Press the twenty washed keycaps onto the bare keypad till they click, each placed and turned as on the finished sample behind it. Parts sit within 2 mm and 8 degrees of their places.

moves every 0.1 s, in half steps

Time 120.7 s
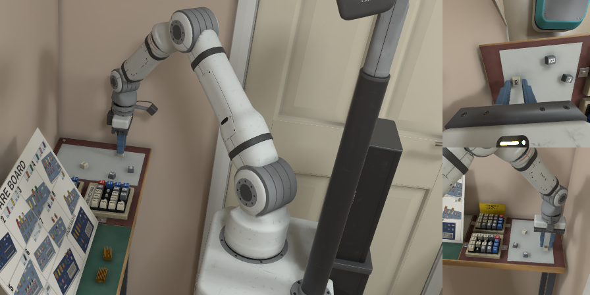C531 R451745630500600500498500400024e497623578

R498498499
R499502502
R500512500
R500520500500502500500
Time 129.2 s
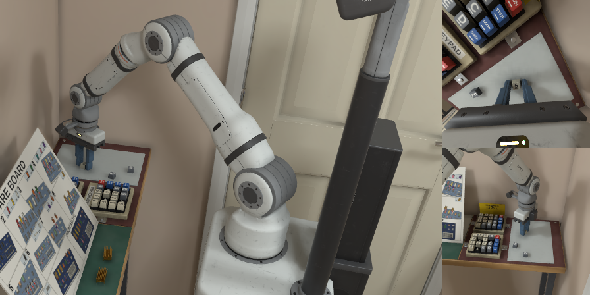C531 R428750608500600500413500550024e483627568

hold
hold
hold
hold
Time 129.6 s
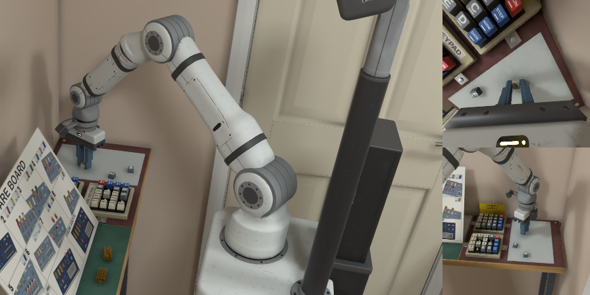C531 R428750608500600500413500550017e483627568

hold
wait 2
R500482500
R503462497500502500500
R508450486500510500500
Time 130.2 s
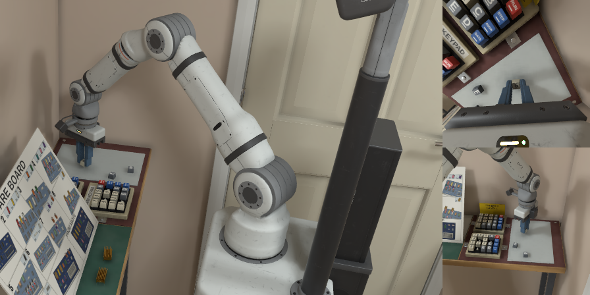C531 R428746608500600500414500551017e484625567

R517452469500520500500
R528468444500540500500
R541484420500556500500
R546494409498560499500
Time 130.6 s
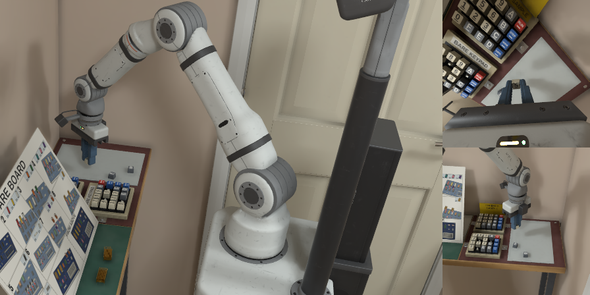C531 R434739597500600500431499573017e490615559

R549498408498562499500
R548500410498564499500
R548500412498562499500
R544500417499556498500
